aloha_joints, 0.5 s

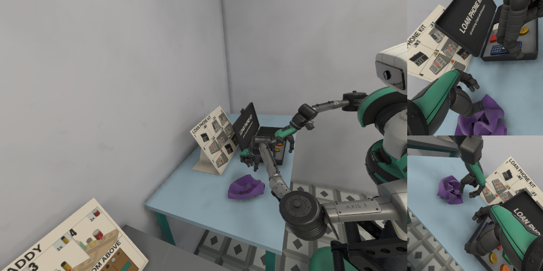R joints 35 78 -30 140 57 -68 42, 413 -207 131, 0 0 -100, 96 28 0, 60, tips 15 9 124, 24 84 125, 7 84 125, -10 40 66, -22 39 59. L joints 76 16 -73 87 55 -64 22, 538 -98 86, -1 0 -100, -69 72 1, 31, tips 15 -24 124, 24 -69 125, 6 -70 125, -10 -40 66, -21 -39 59. Torso joints 231. Base. Camera 346 658 669, 45 -77 -44, -89 -44 -15
[1.320, 0.278, -1.278, 1.513, 0.962, -1.113, 0.376, 0.32, 0.015, -0.024, 0.124, 0.024, -0.069, 0.125, 0.006, -0.070, 0.125, -0.010, -0.040, 0.066, -0.021, -0.039, 0.059, 0.615, 1.356, -0.524, 2.443, 1.002, -1.192, 0.738, 0.62, 0.015, 0.009, 0.124, 0.024, 0.084, 0.125, 0.007, 0.084, 0.125, -0.010, 0.040, 0.066, -0.022, 0.039, 0.059, 0.231, 0.000, 0.000, 0.000]

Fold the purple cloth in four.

[1.316, 0.276, -1.279, 1.505, 0.968, -1.108, 0.361, 0.36, 0.015, -0.023, 0.124, 0.023, -0.071, 0.125, 0.006, -0.071, 0.125, -0.011, -0.040, 0.066, -0.021, -0.039, 0.059, 0.614, 1.357, -0.524, 2.442, 1.002, -1.191, 0.738, 0.63, 0.015, 0.009, 0.124, 0.024, 0.084, 0.125, 0.007, 0.084, 0.125, -0.010, 0.040, 0.066, -0.021, 0.039, 0.058, 0.231, 0.000, 0.000, 0.000]
